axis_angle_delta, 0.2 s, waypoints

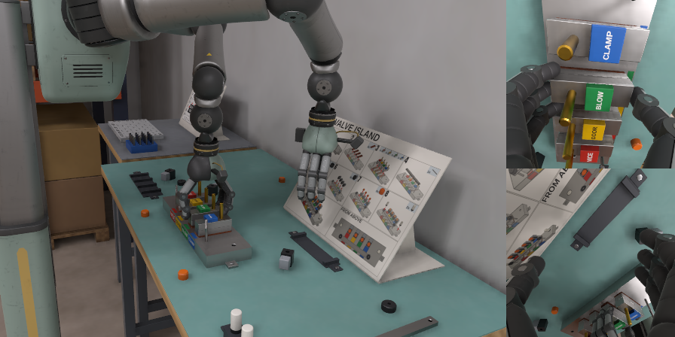R 522 -297 157, 0 0 -100, -69 -72 0, 102, tips 0 -61 145, 23 59 147, 0 59 147, -23 58 147. L 300 -152 67, 0 0 -100, -100 -2 0, 80, tips 0 50 145, 23 -40 147, 0 -47 147, -23 -38 146. Base. Camera -54 -1141 534, 41 85 -32, 90 -42 4

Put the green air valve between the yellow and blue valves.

right position: -0.1 0.1 0.0; rotation: 0.33 0.17 0.93 0.8; gripper: 10.2; thumb: 0.0 -0.1 0.0; index: 0.0 0.0 0.0; middle: 0.0 0.0 0.0; ring: 0.0 0.0 0.0
left position: 0.0 0.0 -0.2; rotation: 0.29 0.65 -0.70 0.5; gripper: 6.4; thumb: 0.0 -0.5 0.0; index: 0.0 -0.1 0.0; middle: 0.0 1.0 0.0; ring: 0.0 0.0 0.0
base: 0.0 0.0 0.0
